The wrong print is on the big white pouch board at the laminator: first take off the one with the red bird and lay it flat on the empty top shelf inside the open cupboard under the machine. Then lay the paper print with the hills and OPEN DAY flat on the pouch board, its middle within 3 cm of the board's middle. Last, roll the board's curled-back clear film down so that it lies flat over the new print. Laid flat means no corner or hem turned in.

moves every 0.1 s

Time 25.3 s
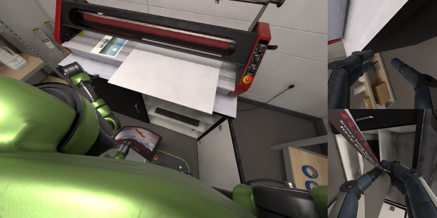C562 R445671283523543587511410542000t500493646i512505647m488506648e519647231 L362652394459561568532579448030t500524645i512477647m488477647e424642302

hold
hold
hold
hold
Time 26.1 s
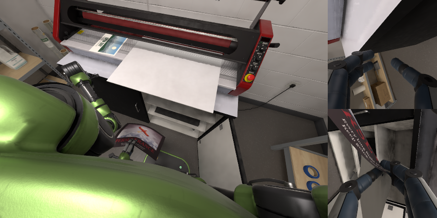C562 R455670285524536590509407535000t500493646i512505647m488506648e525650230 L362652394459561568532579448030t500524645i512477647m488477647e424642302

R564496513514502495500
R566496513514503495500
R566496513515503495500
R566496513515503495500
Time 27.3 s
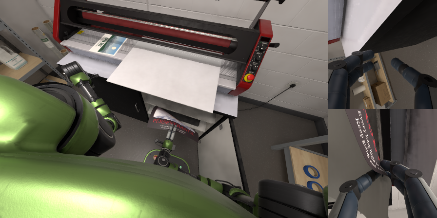C562 R515665308534490594495400491000t500493646i512504647m488506648e573652218 L361652394459561568532579448030t500524645i512477647m488477647e423642302

R542496552509502497500
R541497553509501497500
R539501551508501497500
R535506547506501498500
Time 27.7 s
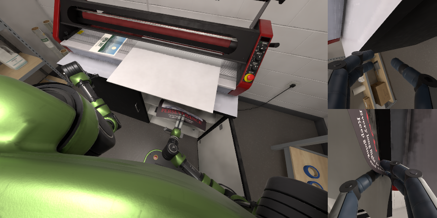C562 R529664326535480592491402482000t500493646i512504647m488506648e571652212 L361652394459561568532579448030t500524645i512477647m488477647e423642302

R526519537502501499500
R518532527498501501500
R510545518495500502500
R506551513493500503500
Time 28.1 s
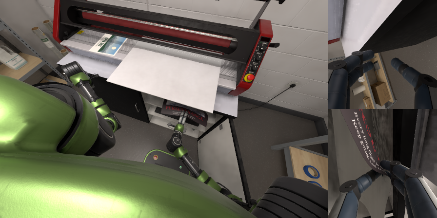C562 R535672335536480591491402483000t500493646i512504647m488506648e565653212 L361652394459561568532579448030t500524645i512477647m488477647e423642302

R505554510493500504500
R504554510492500504500
R504554510492500504500
R505552511492500503500
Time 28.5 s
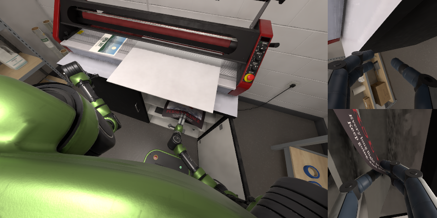C562 R536693339536491593495400492000t500493646i512504647m488506648e561654216 L361652394459561568532579448030t500524645i512477647m488477647e423642302

R505548512492500504500
R506544514491500504500
R506540515491499504500
R507538516491499504500
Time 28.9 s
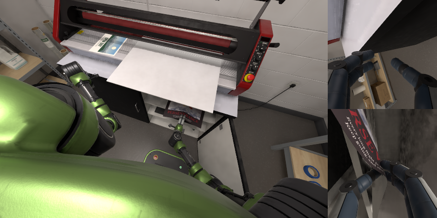C562 R538708344536501593499400501000t500493646i512504647m488506648e557655222 L361652394459561568532579448030t500524645i512477647m488477647e423642302

R507537516492500504500
R507534516492500504500
R505524512494500503500
hold
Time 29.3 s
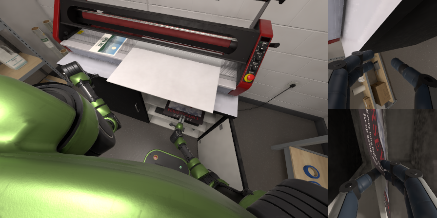C562 R540719349536509593503400509000t500493646i512504647m488506648e553655229 L361652394459561568532579448030t500524645i512477647m488477647e423642302

R501504501
hold
hold
hold
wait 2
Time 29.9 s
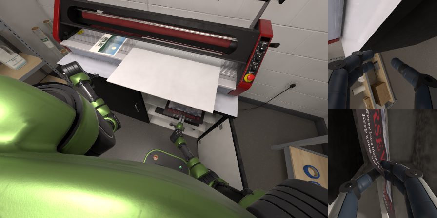C562 R540720349536510593503401510000t500493646i512504647m488507648e553655230 L361652394459561568532579448030t500524645i512477647m488477647e423642302

R500500500
hold
hold
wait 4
Rt500506497i500496498m500494497
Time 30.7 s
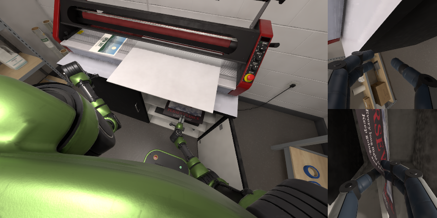C562 R540720349536510593503401510000t500493646i512504647m488507648e552655230 L361652394459561568532579448030t500524645i512477647m488477647e423642302

R501500500t500496498i500506499m500504498
R501502501t500484499i500517499m500515498
R501504501t500480500i500521500m500519499
R500506501i500518500
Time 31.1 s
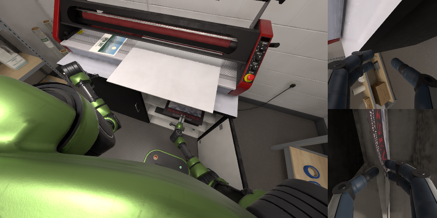C562 R540720350536510593503401510018t500481645i512516647m488517646e552655231 L361652394459561568532579448030t500524645i512477647m488477647e423642302

R501506500i500510500
R501506500
R501507500m500501500
R501507501
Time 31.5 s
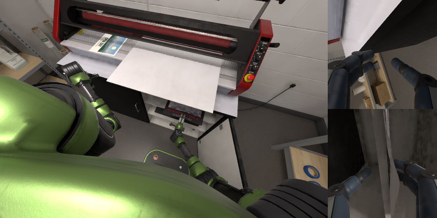C562 R541723350536510593503401510036t500473646i512526647m488526647e552654233 L361652394459561568532579448030t500524645i512477647m488477647e423642302

R501507501
R501507501
R501506502
R503504506
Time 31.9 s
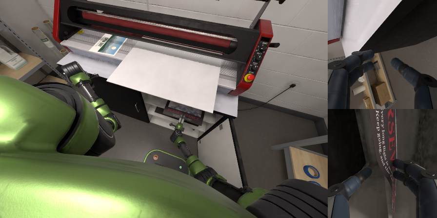C562 R541725351536510593503401510036t500473646i512526647m488526647e551654235 L361652394459561568532579448030t500524645i512477647m488477647e423642302

R505502512
R508501519
R510500525
R512501532i500497501
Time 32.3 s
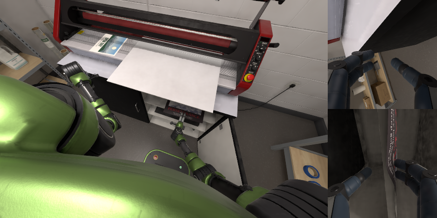C562 R542725355536509593503400509039t500473646i512529646m488529647e550654240 L361652394459561568532579448030t500524645i512477647m488477647e424642303

R512501532i500496500m500496499
R512501530i500495500m500495499
R511501527i500494499m500494499
R510501522i500493499m500493499
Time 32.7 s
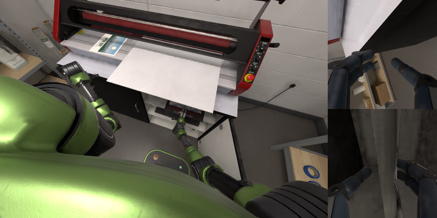C562 R546725366536509593503400509040t500473646i512529647m488529647e548652249 L361652394459561568532579448030t500524645i512477647m488477647e424642302

R507501517i500493499
R505502511i500492499m500493499
Rm500492500
R502502502i500492499m500492500
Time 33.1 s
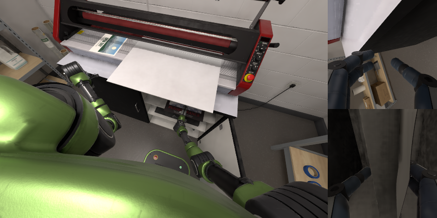C562 R548725370536509593503400509039t500473646i512529647m488528646e547650254 L361652394459561568532579448030t500524645i512477647m488477647e424642303

hold
Ri500491499
Ri500491499m500491499
R501500501
R499495500i500490499
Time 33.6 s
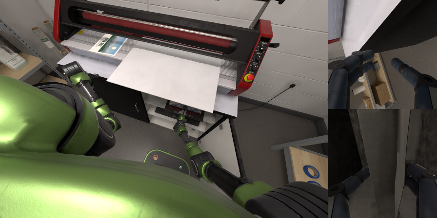C562 R548725370536509593503400509038t500473646i512527647m488527647e547650254 L361652394459561568532579448030t500524645i512477647m488477647e424642303

R497492496m500491499
R495491490
R492493481m500495498
R489495471i500498500m500498499
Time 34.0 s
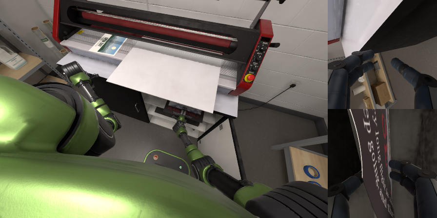C562 R546722366536511593504401510029t500473646i512519646m488519646e548652248 L361652393459561567532579448030t500524645i512477647m488477647e423642302

R489498467i500504500m500504500
R490502470i500506501m500507501
R493505479i500506501
R496508488
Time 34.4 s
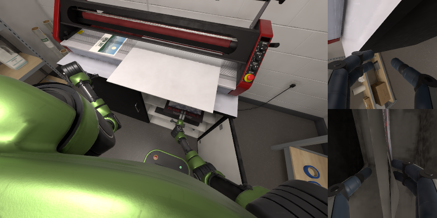C562 R542723358536511593504401510035t500473646i512524647m488525646e549654240 L361652394459561568532579448030t500524645i512477647m488477647e423642302

R499508496i500502500
R501506501
R504502507
R506501514
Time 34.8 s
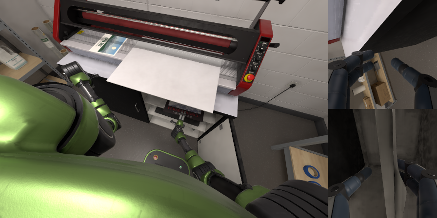C562 R543725358536510593503401509038t500473646i512528647m488528647e549653241 L361652394459561568532579448030t500524645i512477647m488477647e424642302

R509500521
R511500527
R511500528i500497499m500497500
R510500527
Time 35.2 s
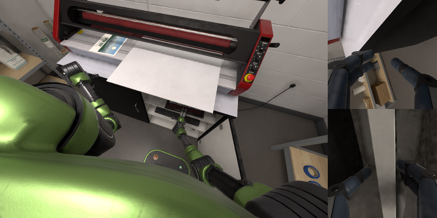C562 R546725367536510593503400509038t500473646i512528647m488528647e547652249 L361652394459561568532579448030t500524645i512477647m488477647e424642302

R508500520i500496499m500496500
R506500512
Rm500496499
Rm500495499
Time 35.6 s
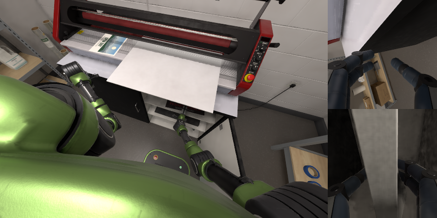C562 R548725371536510593503400509038t500473646i512528647m488528647e547650254 L361652394459561568532579448030t500524645i512477647m488477647e424642302

Ri500495500
Rm500495499
R500500499t500496500i500500499m500499499
R500495499t500491499i500506499m500505499
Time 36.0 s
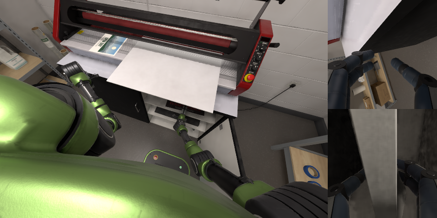C562 R548725371536510593503401509038t500472646i512527647m488527647e547650255 L361652394459561568532579448030t500524645i512477647m488477647e424642302

R500491498t500492500i500507499m500507499
R500488498i500507500m500507500
R499490496t500498500
R498492493
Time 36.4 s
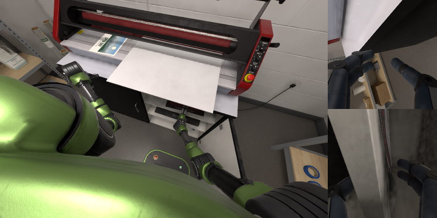C562 R547722371536511593503401510053t500464646i512534646m488534646e547651251 L361652393459561568532579448030t500524645i512477647m488477647e423642302

R496494487
R492494476
R487495464
R483496450
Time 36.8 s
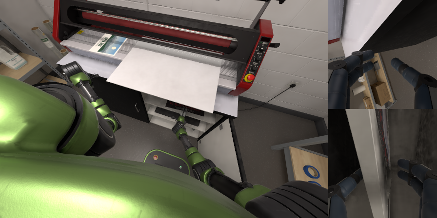C562 R544720362536511593504401510054t500464645i512535646m488535646e549653243 L361652393459561568532579448030t500524645i512477647m488477647e423642302

R480496443t500504500i500496500m500496500
R481495445t500512500i500488500m500488500
R484492452500499500500t500508500i500492500m500492500
R487485452498499501500t500504499i500497500m500497500
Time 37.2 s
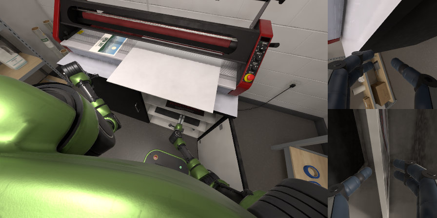C562 R538719347536511593504401510038t500472646i512527646m488527647e553655229 L361652394459561568532579448030t500524645i512477647m488477647e423642302

R488479448495498502500t500503500i500498500m500498500
R489474443492497503500t500502500i500499500
R490471441491496503500t500506499i500496499m500495499
R491469440490496503500t500501500i500500501m500499500
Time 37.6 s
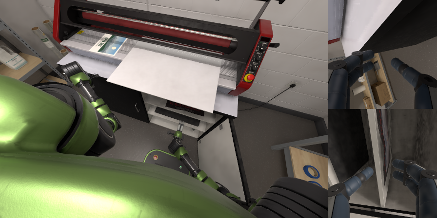C562 R534710326532521592506402520032t500476645i512525646m488524646e563654214 L361652394459561568532579448030t500524645i512477647m488477647e423642302

R491468441489496503500t500503500i500498500m500497500
R492467442489496503500t500500501i500498501m500499501
R492467442489496504500t500502500i500498500m500498500
R492467441489496504500t500499500m500499500
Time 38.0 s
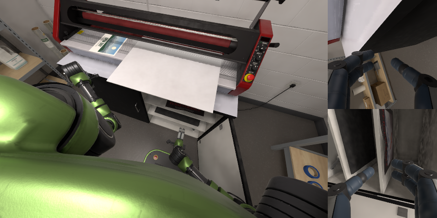C562 R531700307526534590509406533029t500477645i512524647m488523647e576649204 L361652394459561568532579448030t500524645i512477647m488477647e423642302

R493469444489496504500i500499500
R495478460492497502500
R498488479
hold
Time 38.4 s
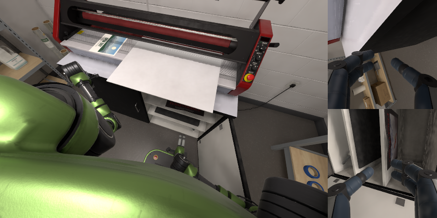C562 R529693295522542588510409541030t500476645i512523647m488523647e587645202 L361652394459561568532579448030t500524645i512477647m488477647e423642303

hold
hold
R500498499 L501498499
R500495499e500495500 L501494499e500495500
R500490499e500490500 L501489499e500490500
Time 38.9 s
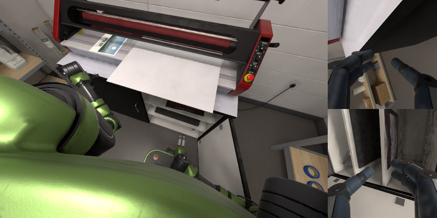C562 R529693295523542588510409541030t500476645i512523647m488523647e587645202 L361652394459561567532579448030t500524645i512477647m488477647e423642303

R500484499e500483500 L500482499e500483500
R500479499e500478500 L500477498e500478500
R500473499e500474500 L500472498e500474500
R501468499e500472499 L500467498e499472501
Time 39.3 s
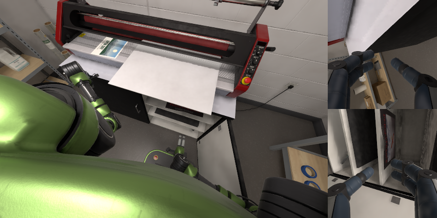C562 R529693295523542588510409541030t500476645i512523647m488523647e587645202 L361652394459561568532579448030t500524645i512477647m488477647e423642303

R501466499e501472499 L501465499e499471502
R501468499e501472499 L501467499e499472502
R500471499e500473500 L501470499e500472501
R500472499e500473500 L500471499e500473500
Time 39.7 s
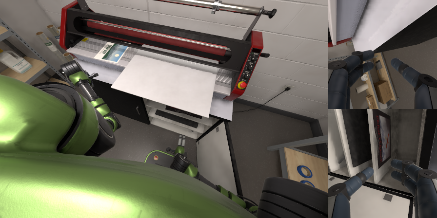C562 R529692295523542588510409541030t500476645i512523647m488523647e588645202 L361650394459561567532579448030t500524645i512477647m488477647e423642303

R500473499e500473500 L500473499e500473500
R500473499e500473500 L500472499e500473500
R500474499e500473500 L501473498e500473499
R501473499e500472500 L501471498e500473500
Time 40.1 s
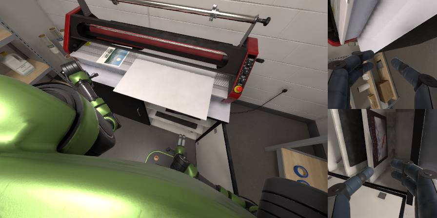C562 R529692295523542588510409541030t500476645i512523647m488523647e587645202 L361650394459561568532579448030t500524645i512477647m488477647e423642303

R501472499e501472500 L501471498e500473500
R501472499e501472499 L500471499e500473500
R500472499e500473500 L500471499e500473500
R500472498e500473500 L500471499e500473500
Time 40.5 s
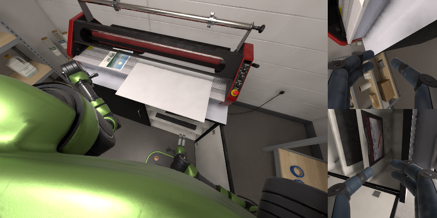C562 R529692295523542588510409541030t500476645i512523647m488523647e587645202 L361650394459561568532579448030t500524645i512477647m488477647e423642303

R500473498e500473500 L501473499e500473500
R501472499e500473500 L501472499e500473500
R501473499e500473499 L501472498e500473500
R501474499e500473500 L501472498e500473500
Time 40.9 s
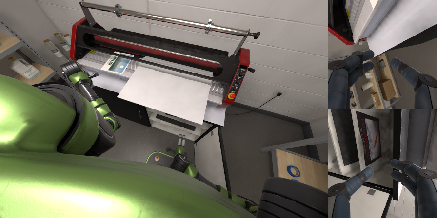C562 R529691295523542588510409541030t500476645i512523647m488523647e587645202 L361650394459561568532579448030t500524645i512477647m488477647e423642303

R500473498e500473500 L500471498e500473500
R500474499e500473500 L500473498e500473500
R500472499e500473500 L500472499e500473500
R501473499e500473500 L501473499e500473500
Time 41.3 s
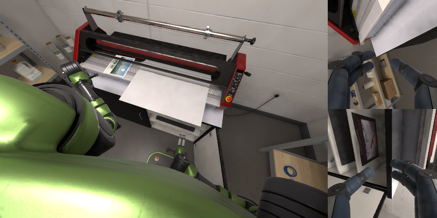C562 R529692295523542588510409541030t500476645i512523647m488523647e587645202 L361650394459561568532579448030t500524645i512477647m488477647e423642303

R501476499e500473500 L501475499e501474499
R501481498e500475500 L501480498e502477498
R500488498e500482500 L501487498e501484498
hold
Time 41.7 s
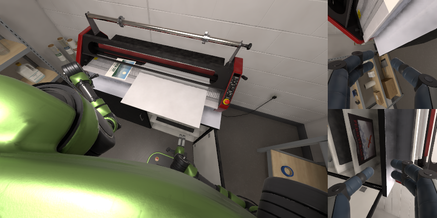C562 R529693295523542588510409541030t500476645i512523647m488523647e587645202 L361652394459561568532579448030t500524645i512477647m488477647e423641302

R500497499
hold
hold
hold
L506502508500503500500
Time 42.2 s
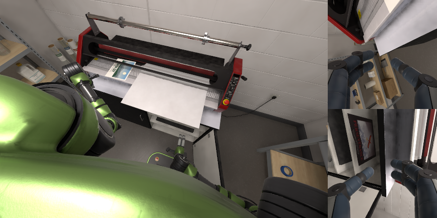C562 R529693295523542588510409541030t500476645i512523647m488523647e587646202 L361652394459561568532579448030t500524645i512477647m488477647e424642302

L512506519500505500500
L521512533500509500500
L526515543501511500500
L531518548501513500500
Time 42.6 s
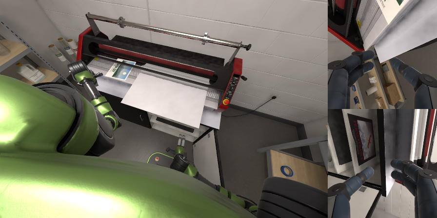C562 R529693295523542588510409541030t500476645i512523647m488523647e587646203 L367656403465561571527579445030t500524645i512477647m488477647e424641306

L532519549500513500500
L533519549500513500500
L533518548500513500500
L534518548499513500500
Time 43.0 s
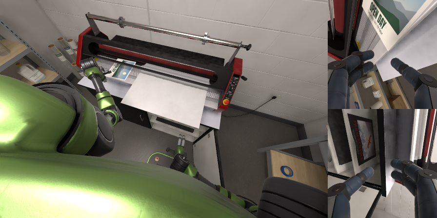C562 R529693294523542588510409541030t500476645i512523647m488523647e587646202 L376662418474561575520579442030t500524645i512477647m488477647e425636314

L535517548499513500500
L535517548499513500500
L534516544499513499500
L525510531
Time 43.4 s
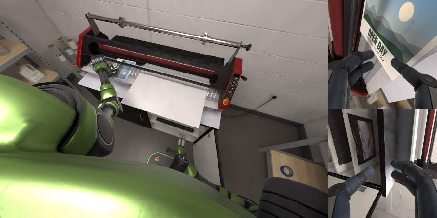C562 R529693294523542588510409541030t500476645i512523647m488523647e587646202 L388668435485562577511578439030t500524645i512477647m488477647e426628325

L514504515
L505500503500502500500
hold
hold
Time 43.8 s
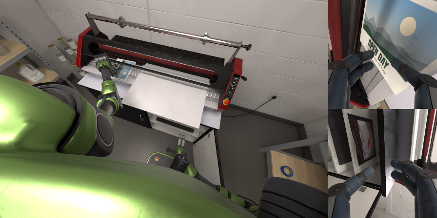C562 R528693294523542588510409541030t500476645i512523647m488523647e587645202 L393671441491563577508578437030t500524645i512477647m488477647e427626328

hold
R501500499 L501505502
L503511505
L504515507
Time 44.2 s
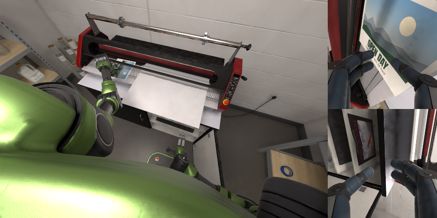C562 R529693294523542588510409541030t500476645i512523647m488523647e587645202 L393672442491563577508578437030t500524645i512477647m488477647e427625328

L504516506
L502511501
L501505496
L498500489
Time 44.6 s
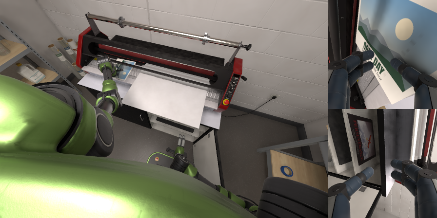C562 R529693294523542588510409541030t500476645i512523647m488523647e587645202 L393677443491563577507578437029t500523645i512477647m488477647e427624330

L496500484
L494500480
L493499478t500502501
L493499478t500503501
